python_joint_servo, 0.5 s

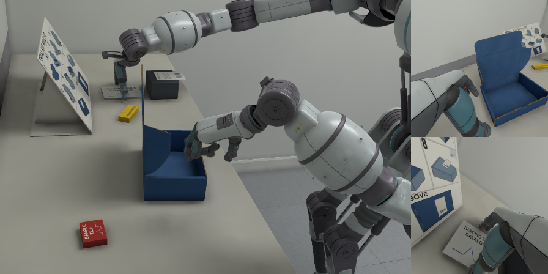R joints 80 35 -71 63 32 -92 107, 860 -417 26, 0 -3 -100, 19 -98 3, 119, tips 21 -14 152, 29 124 155, 6 130 155. L joints 29 42 -3 121 50 -79 32, 626 282 172, -1 -35 -94, -100 1 0, 51, tips 21 -9 153, 21 -107 155, 9 -54 93. Torso joints 509. Base. Camera 819 1204 772, -16 -85 -50, -99 13 10
right.servo_j([1.398, 0.613, -1.247, 1.096, 0.557, -1.605, 1.874])
right.gripper.move(0.119)
right.move_thumb(0.021, -0.014, 0.152)
right.move_index(0.029, 0.124, 0.155)
right.move_middle(0.006, 0.130, 0.155)
left.servo_j([0.508, 0.727, -0.056, 2.115, 0.866, -1.375, 0.562])
left.gripper.move(0.051)
left.move_thumb(0.021, -0.009, 0.153)
left.move_index(0.021, -0.107, 0.155)
left.move_middle(0.009, -0.054, 0.093)
torso.move(0.509)
base.move(0.000, 0.000, 0.000)

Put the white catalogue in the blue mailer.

right.servo_j([1.388, 0.602, -1.246, 1.074, 0.549, -1.588, 1.874])
right.move_index(0.030, 0.129, 0.153)
left.servo_j([0.510, 0.726, -0.058, 2.113, 0.865, -1.375, 0.563])
left.move_thumb(0.021, -0.010, 0.153)
left.move_middle(0.009, -0.055, 0.094)
